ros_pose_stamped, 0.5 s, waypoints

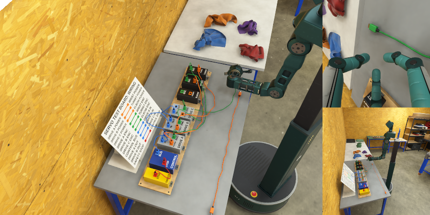R 459 -80 79, 43 -49 -76, -16 78 -60, 32, tips 0 -24 152, 22 12 152, -21 12 153. Base. Camera -354 1190 1556, 49 -38 -78, -66 -75 -5
pose: {position: {x: 0.4589, y: -0.0801, z: 0.0795}, orientation: {x: -0.148, y: 0.925, z: -0.295, w: 0.186}}
gripper: {position: 0.0323}
thumb: {thumb_x: 0.0000, thumb_y: -0.0238, thumb_z: 0.1522}
index: {index_x: 0.0215, index_y: 0.0124, index_z: 0.1524}
middle: {middle_x: -0.0214, middle_y: 0.0124, middle_z: 0.1525}
base: {forward: 0.0000, left: 0.0000, turn_left: 0.000}

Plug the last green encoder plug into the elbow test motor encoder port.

pose: {position: {x: 0.4602, y: -0.1562, z: 0.0418}, orientation: {x: -0.232, y: 0.895, z: -0.369, w: 0.095}}
gripper: {position: 0.0325}
thumb: {thumb_x: 0.0000, thumb_y: -0.0231, thumb_z: 0.1520}
index: {index_x: 0.0213, index_y: 0.0126, index_z: 0.1524}
middle: {middle_x: -0.0213, middle_y: 0.0124, middle_z: 0.1526}
